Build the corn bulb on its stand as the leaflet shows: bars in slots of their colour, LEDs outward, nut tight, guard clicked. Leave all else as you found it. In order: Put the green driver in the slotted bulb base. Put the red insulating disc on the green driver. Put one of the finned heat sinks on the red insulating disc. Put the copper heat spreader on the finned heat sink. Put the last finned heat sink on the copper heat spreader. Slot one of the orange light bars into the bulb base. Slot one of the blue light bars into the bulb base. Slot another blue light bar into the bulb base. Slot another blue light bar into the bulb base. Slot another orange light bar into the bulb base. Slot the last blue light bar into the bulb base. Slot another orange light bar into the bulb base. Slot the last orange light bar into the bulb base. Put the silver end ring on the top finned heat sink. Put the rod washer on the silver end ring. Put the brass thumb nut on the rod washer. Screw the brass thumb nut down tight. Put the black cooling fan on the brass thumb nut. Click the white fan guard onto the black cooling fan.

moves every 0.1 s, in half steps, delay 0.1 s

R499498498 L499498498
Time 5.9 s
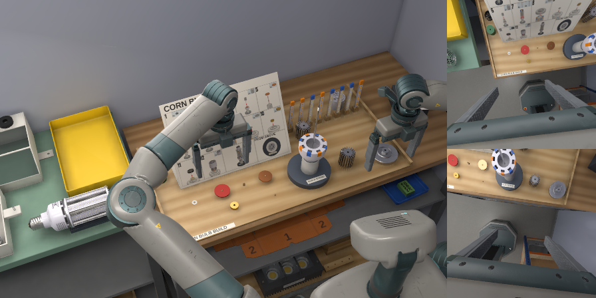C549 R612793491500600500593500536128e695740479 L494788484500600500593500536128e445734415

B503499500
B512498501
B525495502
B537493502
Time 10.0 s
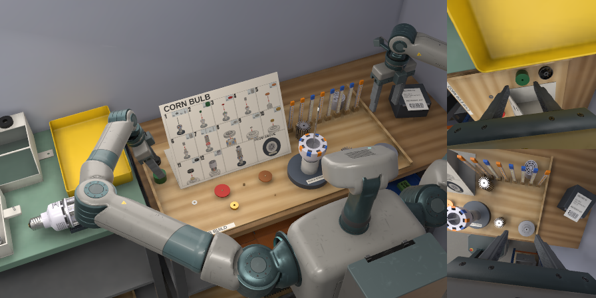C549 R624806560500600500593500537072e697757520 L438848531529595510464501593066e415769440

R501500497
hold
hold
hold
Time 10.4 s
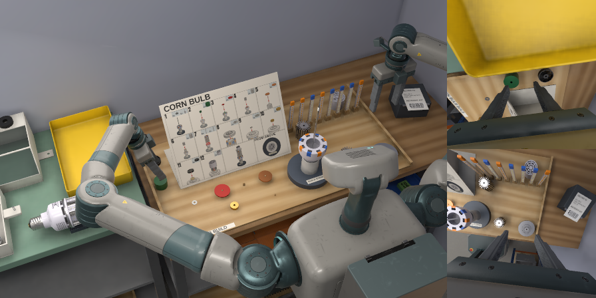C549 R624806560500600500593500537072e697756520 L438850532529595511463500593066e415769441

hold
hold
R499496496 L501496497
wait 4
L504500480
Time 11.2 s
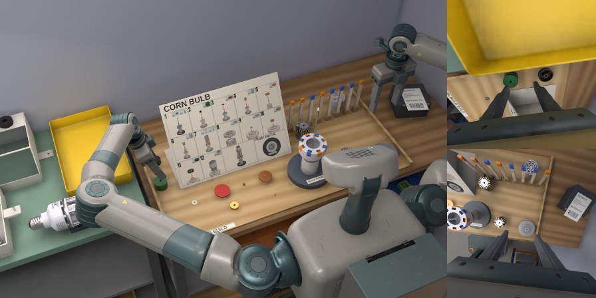C549 R624806560500600500593500537072e697756520 L439850532529595511463500593066e415769441

R501498497 L508504461
L509512453
L509520457
L508526472
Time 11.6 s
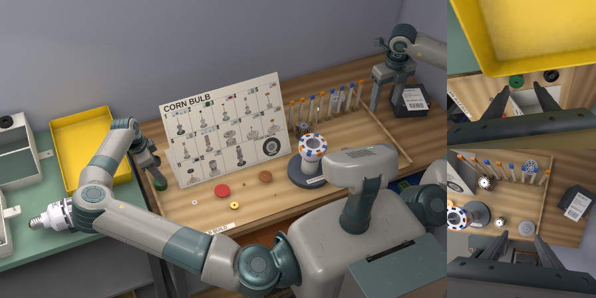C549 R624806560500600500593500537072e697756520 L440851527528595511463500593066e414769437

L503528484
L502522493
hold
L501502497502500499500
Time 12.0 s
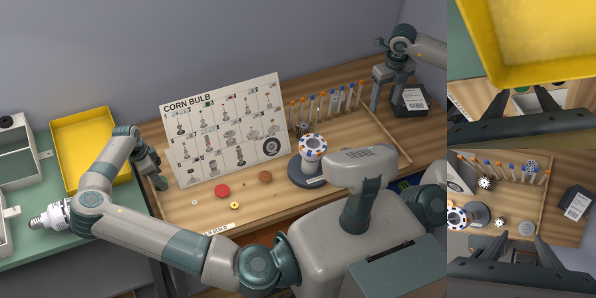C549 R624806560500600500593500537072e697756520 L440856525529595511463500593066e413771434

hold
hold
hold
L500498500500500500470
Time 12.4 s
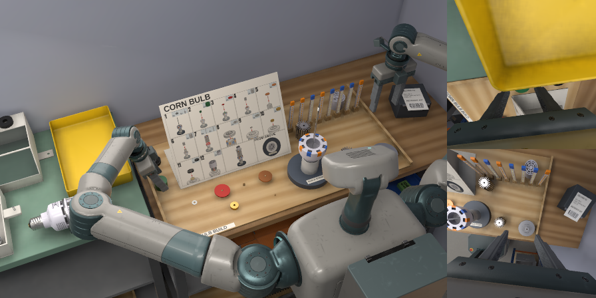C549 R624806560500600500593500537072e697756520 L440856524529595512463500593066e412772434

hold
hold
hold
L504480494
L509448491e502472493
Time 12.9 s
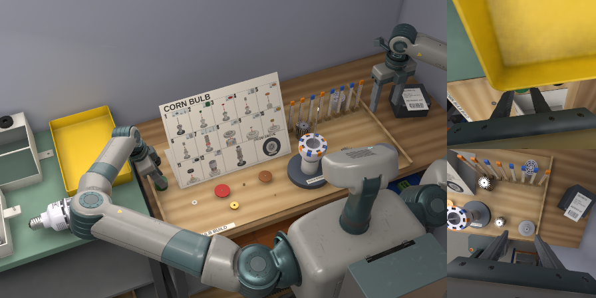C549 R624806560500600500593500537072e697756520 L440856525529595512463500593041e412772434

L526408483
L551378477
L579366472
L603366474499504498500e514432497
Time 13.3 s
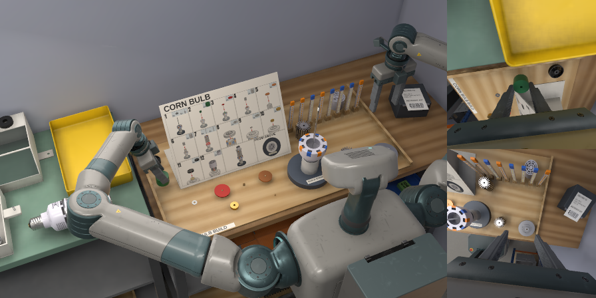C549 R624806560500600500593500537072e697757520 L444845523529595512463499593041e412766431

L619376477497510499500
L629382482497516499500
L637390488500520500500
L641394493500524500500
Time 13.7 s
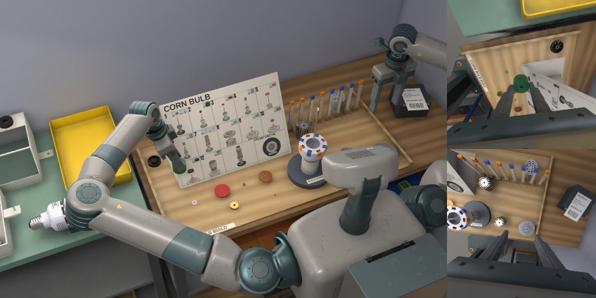C549 R624806560500600500593500537072e697757520 L461824519529595511466500594041e415755431

L645398498499524498500e551432563
L644402503499524498500
L645404506499522498500
L647406510500522500500
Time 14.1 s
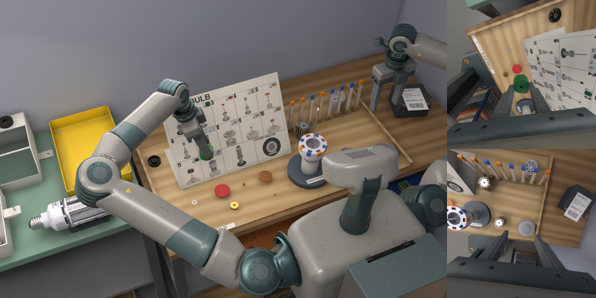C549 R624806560500600500593500537072e697756520 L484807519530595507479500598041e422744440

L647408516500522500500
L648408520499524498500e594440585
L647410525501524497500e602442584
L647412529501524497500e609446582
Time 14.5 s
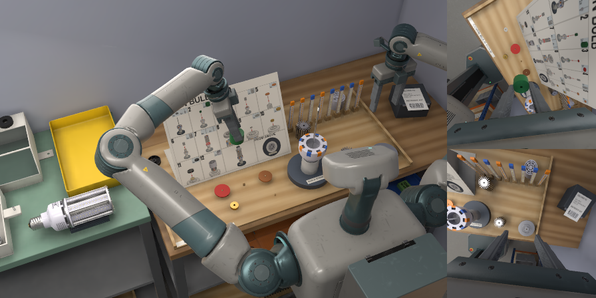C549 R625806560500600500593500537072e697757520 L508792522530595502491500600041e435733453

L645412532502524499500e616452583
L645416536502524499500e627460584
L646418540500526500500e637466583
L647422544499528498500e647476580
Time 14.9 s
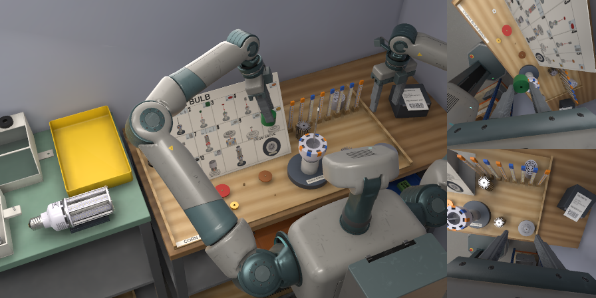C549 R625806560500600500593500537072e697756520 L532778528530595498505500600041e454724467

L645430544501532497500e657484580
L643444543502538499500e663500577
L621472529502540499500e639512563
L587508509502536499500
